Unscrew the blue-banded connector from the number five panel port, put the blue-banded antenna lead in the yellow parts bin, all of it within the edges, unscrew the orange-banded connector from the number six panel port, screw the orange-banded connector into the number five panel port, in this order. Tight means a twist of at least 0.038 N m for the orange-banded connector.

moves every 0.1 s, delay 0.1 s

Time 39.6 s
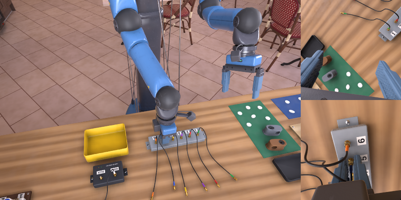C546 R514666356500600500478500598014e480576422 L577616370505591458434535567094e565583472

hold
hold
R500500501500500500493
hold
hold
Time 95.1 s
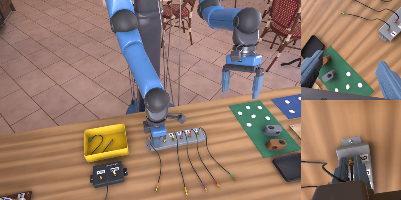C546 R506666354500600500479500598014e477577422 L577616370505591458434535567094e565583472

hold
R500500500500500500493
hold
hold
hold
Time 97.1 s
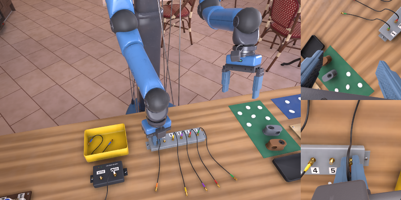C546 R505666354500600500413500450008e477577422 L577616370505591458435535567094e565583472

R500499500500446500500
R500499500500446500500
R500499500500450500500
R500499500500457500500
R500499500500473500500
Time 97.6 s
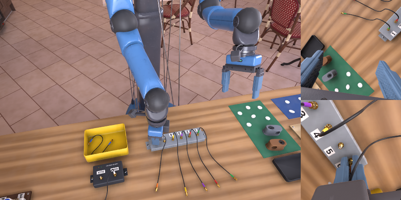C546 R505666354500600500497500400008e477577422 L577616370505591458435535567094e565583472

R500499500500490500500
hold
hold
hold
R500499500499500500506
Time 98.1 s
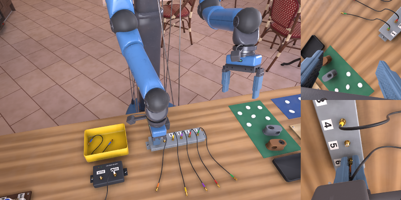C546 R505666354500600500521500402008e477577422 L577616370505591458434535567094e565583472

hold
hold
hold
hold
hold
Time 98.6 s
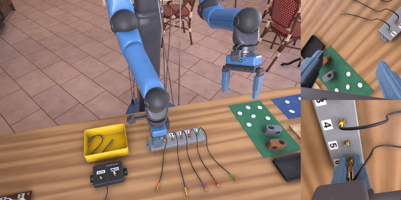C546 R505665354500600499521499402014e477577423 L577616370505591458434535567094e565583472

R500500501500507500500
R500500501500523500500
R500500501500538500500
R500500500500547499500
R500500500500552499500
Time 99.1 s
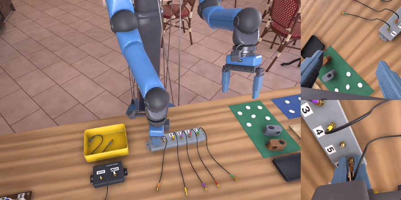C546 R505666354500600499488499401014e477577423 L577616370505591458434535567094e565583472

R500500500500554500500
R500499500500554500500
R500499500500554499500
R500500501500554499500
R500500500500554500500
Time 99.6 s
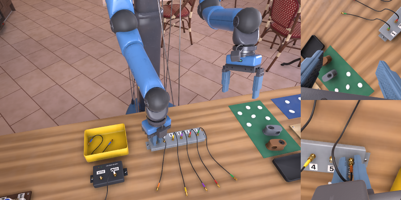C546 R505666354500600499409500458014e476577423 L577616370505591458434535567094e565583472

R500500500500554500500
R500499500500555499500
R500500500500555499500
R500500500500554500500
R500499500500552500500
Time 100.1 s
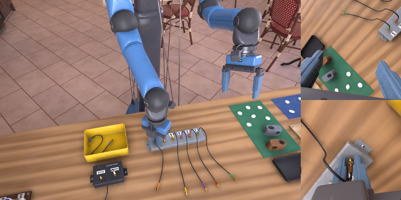C546 R505666354500600499419500558014e476577423 L577616370505591458434535567094e565583472

R500499501500547500500
R499500501500536500500
R500500500500518500500
R500500500
hold
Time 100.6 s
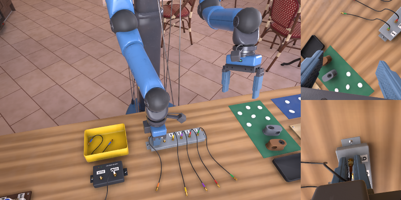C546 R505666354500600500479500598014e477577423 L577616370505591458434535567094e565583472

hold
hold
hold
R500500500500500500493
hold
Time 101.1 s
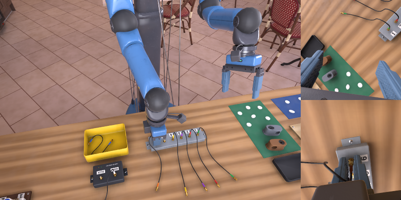C546 R505666354500600500479500598014e477577423 L577616370505591458434535567094e565583472

R500499500
hold
hold
hold
R500500500500491500500
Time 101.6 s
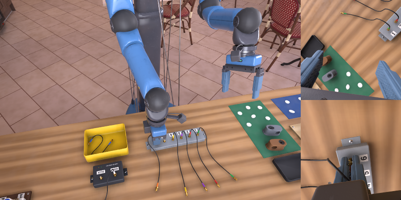C546 R505666354500600500479500598008e477577422 L577616370505591458434535567094e565583472

R500500500500474500497
R500500500500460500500
R500500500500452500500
R500500500500448500500
R500500500500446500500
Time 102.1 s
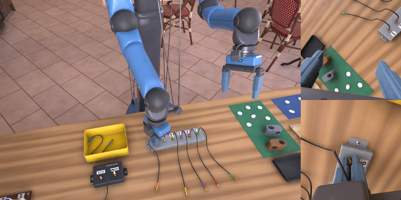C546 R505666354500600500431500572008e477577423 L577616370505591458435535567094e565583472

R500500500500446500500
R500500501500447500500
R500500501500446500500
R500500501500446501500
R500499501500447501500
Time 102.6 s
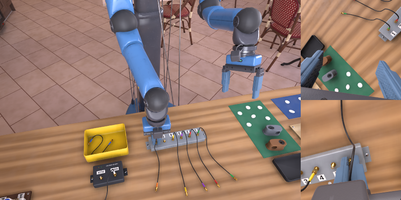C546 R505666354500600499403500477008e476577423 L577616370505591458434535567094e565583472

R500499500500447500500
R500498500500446500500
R500498500500446500500
R500497500500446500500
R500497500500446500500
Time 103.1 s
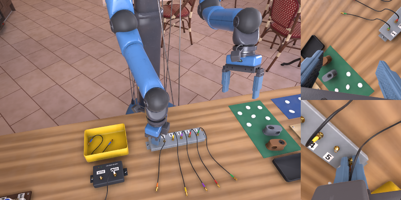C546 R505665354500600500470500405008e476577423 L577617370505591458434535567094e565583472

R500496500500449501500
R500496500499455500500
R500497500500468500500
R499500501500486500500
hold
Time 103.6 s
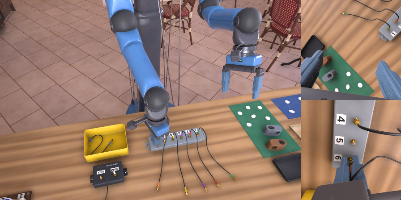C546 R505665354500600500554500416008e476577423 L577616370505590458435535567094e565583472

R500500500500500500500
R500500500
hold
hold
R501498501500501500500
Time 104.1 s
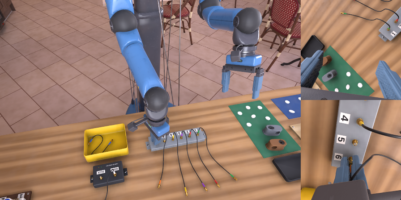C546 R505665354500600500556500417008e476577423 L577617370505591458434535567094e565583472

R502496501500502500500
R505496501500506500500
R508498502500511500500
R512499502500515500500
R514499503500518500500
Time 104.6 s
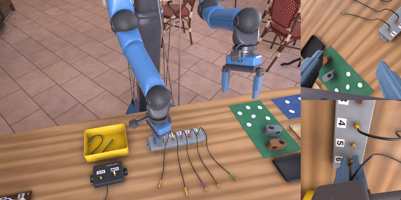C546 R508663355500600500548500412008e477577423 L577616370505591458435535567094e565583472

R513499503500517500500
R510501503500513500500
R506502502500508500500
R503503501500504500500
hold
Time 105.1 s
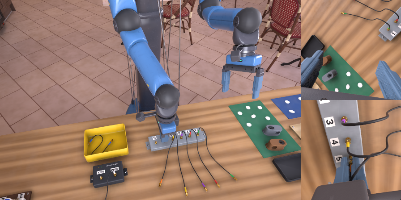C546 R514664356500600500523500403008e480577423 L577616370505591458434535567094e565583472

hold
hold
R500500500
hold
R501501500500501500500
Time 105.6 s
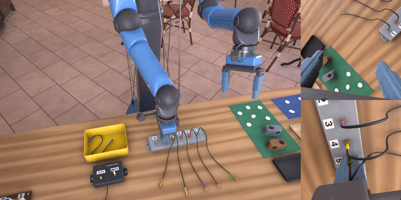C546 R514665356500600500522500402008e480576422 L577616370505591458434535567094e565583472

R501501499
R500502499
R500502500
R500503501
R500504501
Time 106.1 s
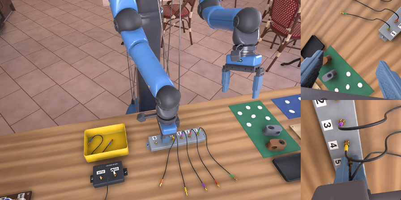C546 R514665356500600500521500402008e480576421 L577616370505590458435535567094e565583472

hold
hold
hold
hold
hold
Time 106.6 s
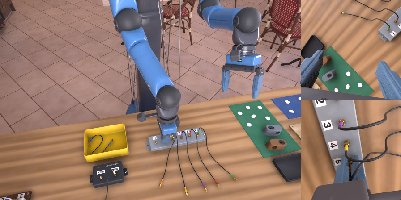C546 R514665356500600500521500402008e481576421 L577616370505590458435535567094e565583472

R499503501
R499502501
R500502501
R500502502
R501502502
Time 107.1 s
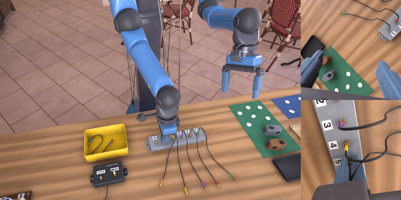C546 R514665356500600500521500402008e480576422 L577616370505591458434535567094e565583472

R501502501
R501502500
R500502500
hold
R500502499
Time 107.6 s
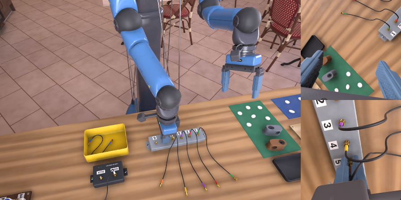C546 R514665356500600500521500402008e481576421 L577616370505590458435535567094e565583472

R499502499
R498502500
hold
R498502500
R498502501
